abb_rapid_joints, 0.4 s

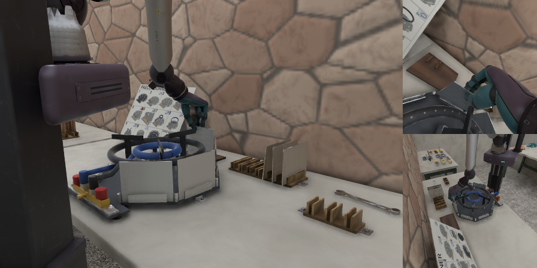R joints 19 59 16 98 60 -37 -48, 607 -128 968, 4 -13 -99, 80 -58 11, 0, tips 15 40 124, 23 53 125, 6 53 125, -10 43 56, -22 41 51. Torso joints 881. Base. Camera -470 -367 1189, 96 20 -22, 20 -98 -2
MoveAbsJ [19.3,59.3,16.5,98.3,59.7,-36.5,-47.7], vmax, fine, tool0;
g_MoveTo 0.0;
Set_thumb [15.0,39.6,123.5];
Set_index [23.0,52.6,125.3];
Set_middle [5.8,53.1,124.7];
Set_ring [-10.1,43.1,55.8];
Set_little [-21.8,41.5,51.1];
Set_torso [881.2];
Set_base [0.0,0.0,0.0];

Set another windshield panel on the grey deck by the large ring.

MoveAbsJ [18.9,61.2,16.3,97.5,58.3,-37.3,-46.4], vmax, fine, tool0;
g_MoveTo 0.4;
Set_thumb [14.9,52.6,118.6];
Set_index [22.0,44.6,121.3];
Set_middle [5.4,46.7,121.5];
Set_ring [-10.2,43.5,55.6];
Set_little [-21.1,40.6,52.0];
Set_base [0.2,0.1,0.0];
